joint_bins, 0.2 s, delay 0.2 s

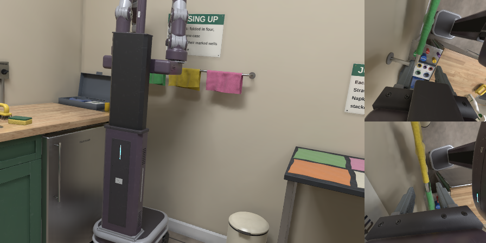R joints -29 8 0 126 -1 46 -56, 323 -47 1332, 0 -1 -100, -100 9 0, 54. L joints 10 2 3 131 -1 45 -96, 321 239 1329, -1 1 -100, -100 -6 1, 54. Torso joints 985. Base. Camera -1623 -848 1270, 93 32 -18, 34 -94 9

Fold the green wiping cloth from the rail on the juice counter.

118 139 130 118 128 125 138 147 119 135 132 125 127 120 132 147 128 128 128 128
